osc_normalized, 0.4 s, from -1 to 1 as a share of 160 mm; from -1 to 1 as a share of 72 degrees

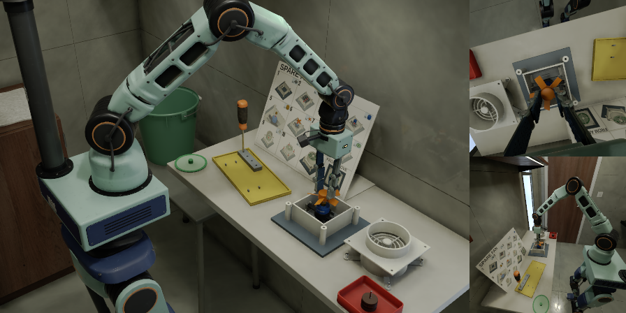R 506 -225 127, 0 0 -100, -2 100 0, 31. Base. Camera -381 -992 955, 51 67 -54, 80 -61 0

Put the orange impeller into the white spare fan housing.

[0.002, 0.002, -0.025, 0.000, 0.000, 0.000, 1.00, 0.000, 0.000, 0.000]
